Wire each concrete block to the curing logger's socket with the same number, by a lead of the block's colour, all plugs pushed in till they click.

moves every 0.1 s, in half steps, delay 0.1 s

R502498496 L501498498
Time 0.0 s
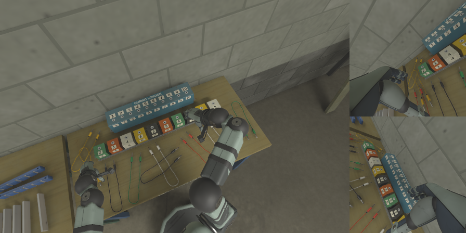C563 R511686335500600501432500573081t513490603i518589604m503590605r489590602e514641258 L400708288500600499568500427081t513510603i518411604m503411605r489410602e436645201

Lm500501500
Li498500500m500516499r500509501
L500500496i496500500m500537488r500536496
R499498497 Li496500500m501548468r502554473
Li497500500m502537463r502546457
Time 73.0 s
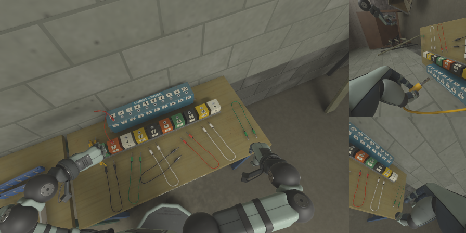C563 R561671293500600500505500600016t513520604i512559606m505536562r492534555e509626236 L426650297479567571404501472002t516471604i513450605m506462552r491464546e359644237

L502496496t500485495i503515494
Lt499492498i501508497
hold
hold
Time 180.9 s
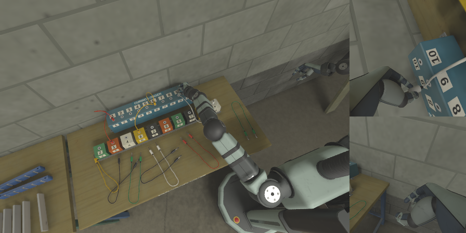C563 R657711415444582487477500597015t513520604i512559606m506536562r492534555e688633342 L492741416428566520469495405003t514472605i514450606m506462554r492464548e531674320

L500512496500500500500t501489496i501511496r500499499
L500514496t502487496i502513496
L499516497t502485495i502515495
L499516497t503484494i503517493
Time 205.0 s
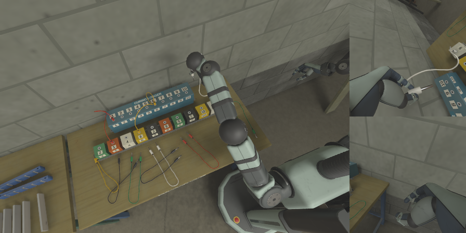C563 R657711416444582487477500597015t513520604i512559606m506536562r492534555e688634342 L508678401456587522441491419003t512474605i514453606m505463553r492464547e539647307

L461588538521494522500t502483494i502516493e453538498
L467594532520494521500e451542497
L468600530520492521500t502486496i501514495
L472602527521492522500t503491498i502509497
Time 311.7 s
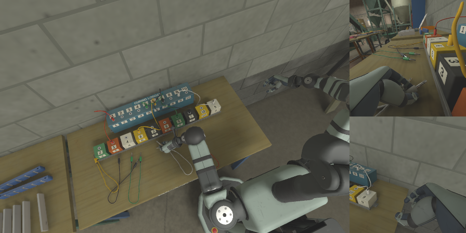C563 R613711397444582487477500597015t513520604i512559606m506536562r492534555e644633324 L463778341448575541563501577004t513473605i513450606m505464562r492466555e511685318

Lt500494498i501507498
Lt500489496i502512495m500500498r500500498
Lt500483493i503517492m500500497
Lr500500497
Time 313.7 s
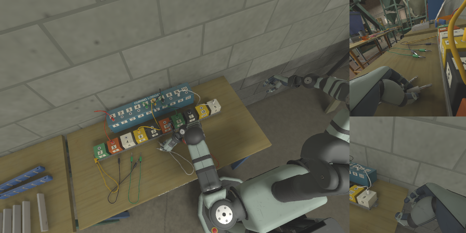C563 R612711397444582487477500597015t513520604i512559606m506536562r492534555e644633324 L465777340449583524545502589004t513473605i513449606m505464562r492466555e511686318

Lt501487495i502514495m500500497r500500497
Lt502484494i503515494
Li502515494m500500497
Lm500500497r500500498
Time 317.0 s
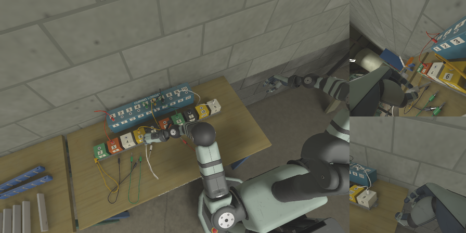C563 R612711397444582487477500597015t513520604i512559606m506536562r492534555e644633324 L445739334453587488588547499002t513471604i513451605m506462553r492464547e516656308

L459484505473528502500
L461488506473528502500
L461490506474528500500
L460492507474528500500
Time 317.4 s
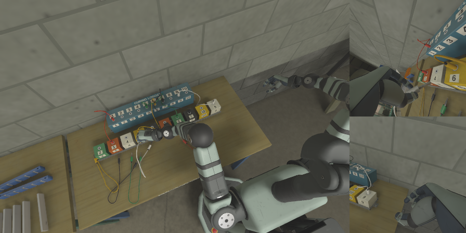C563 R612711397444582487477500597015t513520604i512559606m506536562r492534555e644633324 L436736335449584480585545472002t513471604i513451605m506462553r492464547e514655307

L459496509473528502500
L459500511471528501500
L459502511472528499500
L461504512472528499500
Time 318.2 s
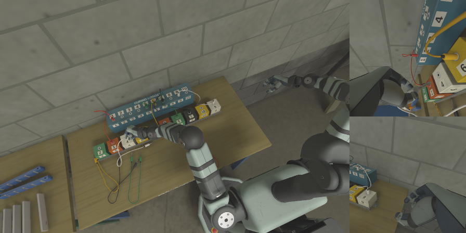C563 R612711397444582487477500597015t513520604i512559606m506536562r492534555e644633324 L419738341438573471563525427002t513471604i513451605m506462553r492464547e505659306

L470522516472528499500
L473524517473528502500
L477526519473528502500
L482526518476524501500
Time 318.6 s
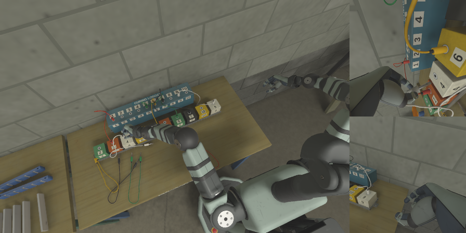C563 R612711397444582487477500597015t513520604i512559606m506536562r492534555e644633324 L413744346431566470545506411002t513471604i513451605m506462553r492464547e501665308

L488526514480520501500
L491522511489514500500
L494516508
L497508503
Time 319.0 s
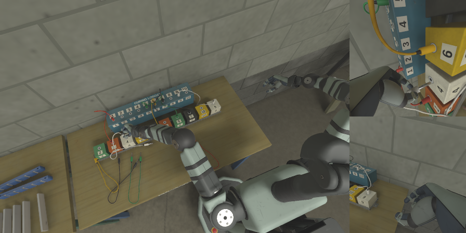C563 R612711397444582487477500597015t513520604i512559606m506536562r492534555e644633324 L411748348429563470538499407002t513471604i513451605m506462553r492464547e499670309

L501502498500500500500
L501498498
hold
hold
L502502501501500509500
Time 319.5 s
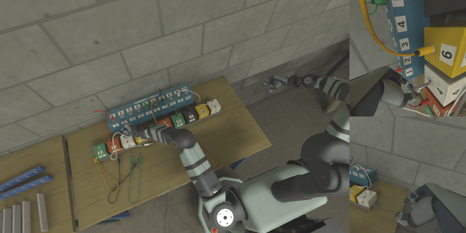C563 R612711397444582487477500597015t513520604i512559606m506536562r492534555e644633324 L411749348429563470538499407002t513471604i513451605m506462553r492464547e499671309

L505504504502500520500
L507504503503500519500
hold
L501502498
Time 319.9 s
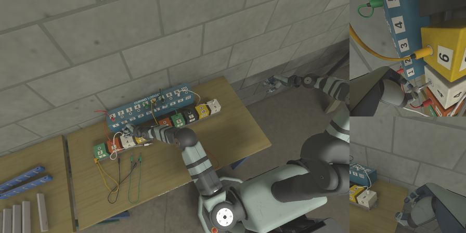C563 R612711397444582487477500597015t513520604i512559606m506536562r492534555e644633324 L411749349422556471537504407002t513471604i513451605m506462553r492464547e502674312

L499506497
L500510496
L500508496
L501506498
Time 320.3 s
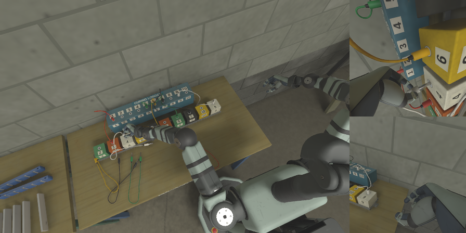C563 R612711397444582487477500597015t513520604i512559606m506536562r492534555e644633324 L411750349422556472537505407002t512471604i513451605m506462553r492464547e501675312

hold
hold
L502498496
L502492496
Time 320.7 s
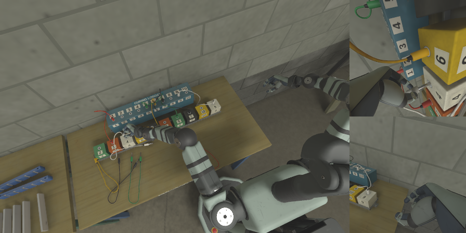C563 R612711397444582487477500597015t513520604i512559606m506536562r492534555e644633324 L411750349422556472537505407002t512471604i513451605m506462553r492464547e501675312

L501488498
L499488497
hold
hold
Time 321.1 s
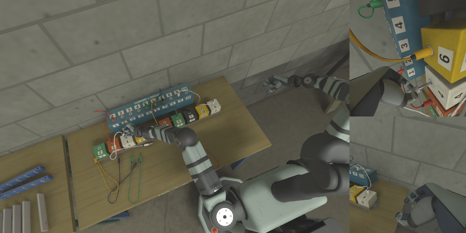C563 R612711397444582487477500597015t513520604i512559606m506536562r492534555e644633324 L411749349422556471537505407002t513471604i513451605m506462553r492464547e502674311

hold
L496500498
L494500498
L494500498499500502500
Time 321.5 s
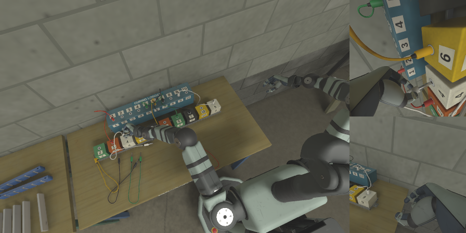C563 R612711397444582487477500597015t513520604i512559606m506536562r492534555e644633324 L410749349422556471537505407002t513471604i513451605m506462553r492464547e501674311

L499502497
L501504498
L501506498
L501508498
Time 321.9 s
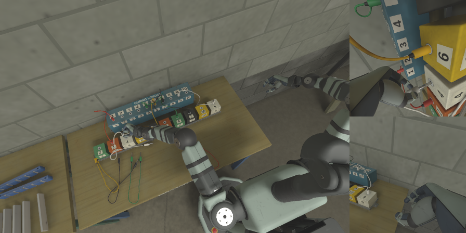C563 R612711397444582487477500597015t513520604i512559606m506536562r492534555e644633324 L410750349422555471537504407002t513471604i513451605m506462553r492464547e501675312

L501506498
L501506498
hold
hold
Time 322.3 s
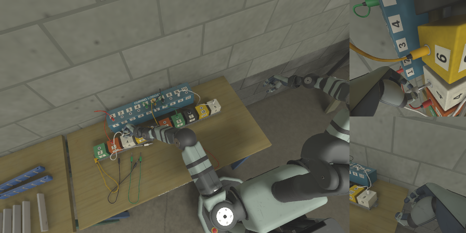C563 R612711397444582487477500597015t513520604i512559606m506536562r492534555e644633324 L410751350422555471537505407002t512471604i513451605m506462553r492464547e501676312

L502498496
L502492496
L502488496
L499488497
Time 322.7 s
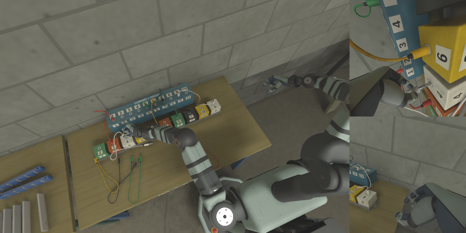C563 R612711397444582487477500597015t513520604i512559606m506536562r492534555e644633324 L410750349422555471537504407002t513471604i513451605m506462553r492464547e501675312

hold
L501496498
hold
hold
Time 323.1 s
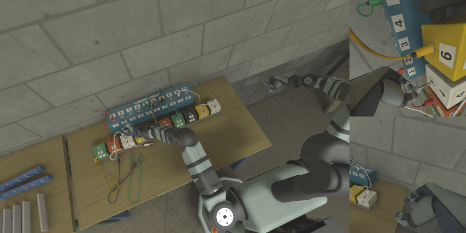C563 R612711397444582487477500597015t513520604i512559606m506536562r492534555e644633324 L410749349422555471537504407002t513471604i513451605m506462553r492464547e501674312

hold
hold
hold
L502500496
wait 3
L508498497502500496500
L512500496502500494500
hold
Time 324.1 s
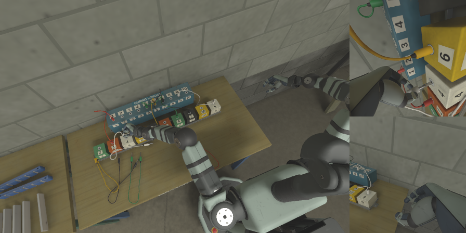C563 R612711397444582487477500597015t513520604i512559606m506536562r492534555e644633324 L412749349423557472537504407002t513471604i513451605m506462553r492464547e502673311

L503500497
L501504498
L501508498
L501508498
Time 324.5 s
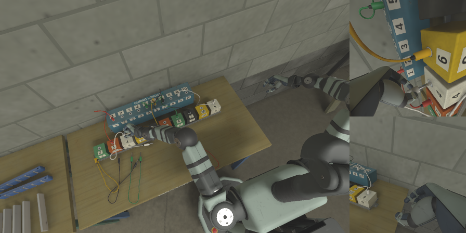C563 R612711397444582487477500597015t513520604i512559606m506536562r492534555e644633324 L412750349423558472537504407002t513471604i513451605m506462553r492464547e502674311

L501506498
hold
hold
hold
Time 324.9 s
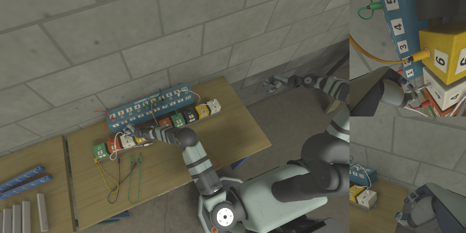C563 R612711397444582487477500597015t513520604i512559606m506536562r492534555e644633324 L412750349423557472537505407002t512471604i513451605m506462553r492464547e501674312

L499498497
L500490496
L500488496
L501488498
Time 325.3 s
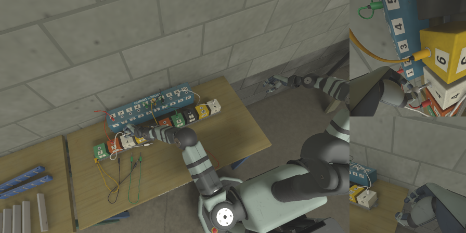C563 R612711397444582487477500597015t513520604i512559606m506536562r492534555e644633324 L412749349423558472537504407002t513471604i513451605m506462553r492464547e502673311

hold
hold
hold
L496502498500500504500
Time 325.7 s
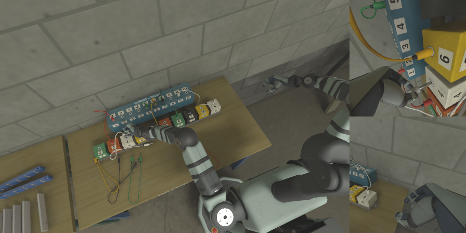C563 R612711397444582487477500597015t513520604i512559606m506536562r492534555e644633324 L412749349423558472537504407002t513471604i513451605m506462553r492464547e502673311

L494504498501500509500
L496504498499500508500
hold
L499502497
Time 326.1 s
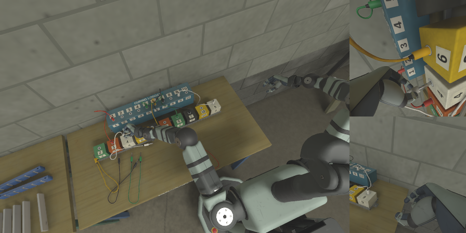C563 R612711397444582487477500597015t513520604i512559606m506536562r492534555e644633324 L411750349421554471537506407002t513471604i513451605m506462553r492464547e502675312

L499506497
L499508497
L501508498
hold
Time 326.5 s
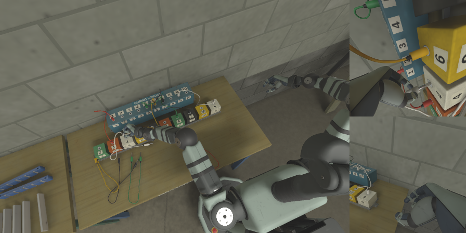C563 R612711397444582487477500597015t513520604i512559606m506536562r492534555e644633324 L411751349420554472537506407002t512471604i513451605m506462553r492464547e502676312

hold
L502498496
L502492496
L500490496
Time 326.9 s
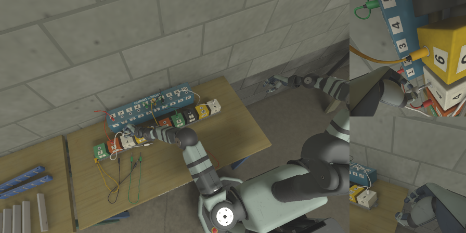C563 R612711397444582487477500597015t513520604i512559606m506536562r492534555e644633324 L411750349421554471537506407002t512471604i513451605m506462553r492464547e502676312

L499490497
L501492498
hold
hold
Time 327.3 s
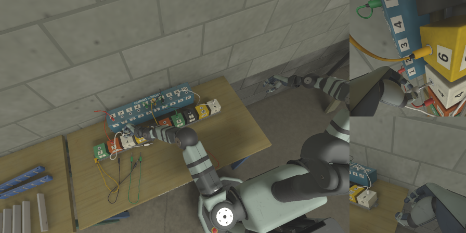C563 R612711397444582487477500597015t513520604i512559606m506536562r492534555e644633324 L411749349421554471537506407002t513471604i513451605m506462553r492464547e502675312

hold
L496500498502500496500
L494500500502500494500
L494504498
L497508497501500498500
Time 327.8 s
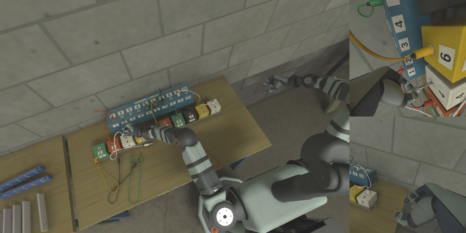C563 R612711397444582487477500597015t513520604i512559606m506536562r492534555e644633324 L410749349422556472537505407002t513471604i513451605m506462553r492464547e501675311

L499510497
L501508498
hold
hold
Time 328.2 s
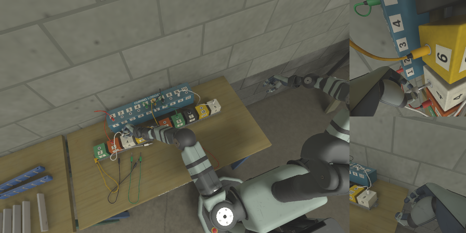C563 R612711397444582487477500597015t513520604i512559606m506536562r492534555e644633324 L410751349422556472537506407002t512471604i513451605m506462553r492464547e500676312

hold
L501498498
L502492496
L502488496
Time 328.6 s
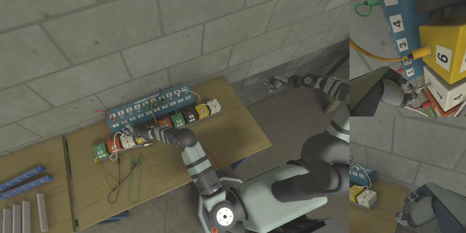C563 R612711397444582487477500597015t513520604i512559606m506536562r492534555e644633324 L410750349422556472537505407002t513471604i513451605m506462553r492464547e501675311

L501488498
hold
hold
hold
L506500496
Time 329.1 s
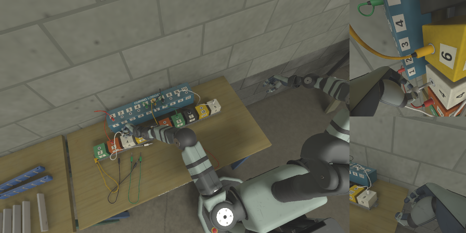C563 R612711397444582487477500597015t513520604i512559606m506536562r492534555e644633324 L410749349422556472537505407002t513471604i513451605m506462553r492464547e501674311

L513502495498500499500
hold
L505500498
L501504498
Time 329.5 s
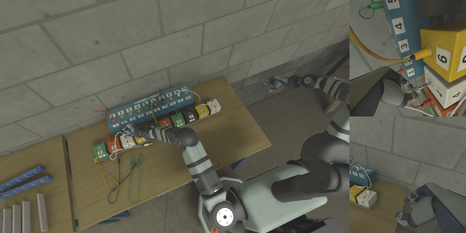C563 R612711397444582487477500597015t513520604i512559606m506536562r492534555e644633324 L412749349423556471537504407002t513471604i513451605m506462553r492464547e502673312

L501508498
L499508497
L501506498
L502506496
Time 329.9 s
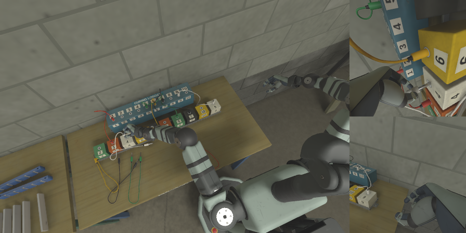C563 R612711397444582487477500597015t513520604i512559606m506536562r492534555e644633324 L412750349422556471537505407002t512471604i513451605m506462553r492464547e502675312

hold
hold
L501498498
L502492496
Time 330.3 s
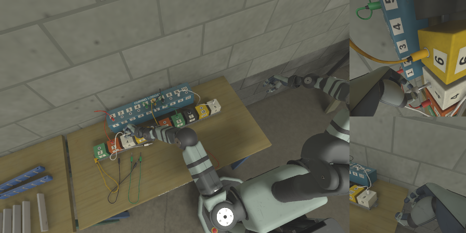C563 R612711397444582487477500597015t513520604i512559606m506536562r492534555e644633324 L412750349423556471537504407002t512471604i513451605m506462553r492464547e502675312

L500490496
L499488497
hold
hold
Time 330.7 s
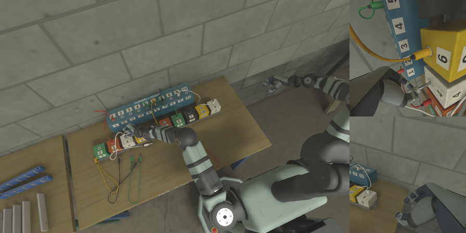C563 R612711397444582487477500597015t513520604i512559606m506536562r492534555e644633324 L412749349423556471537504407002t513471604i513451605m506462553r492464547e502673311

hold
L500500496503510508500
L500500496507522516500
L500500494508528518500
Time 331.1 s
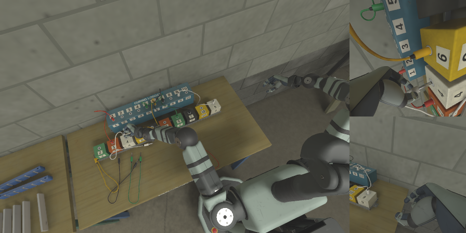C563 R612711397444582487477500597015t513520604i512559606m506536562r492534555e644633324 L412749349418553478530508405002t513471604i513451605m506462553r492464547e502673312

L500500494507530520500
L499502491507530520500
L499502493508526518500
L498500495506516511500
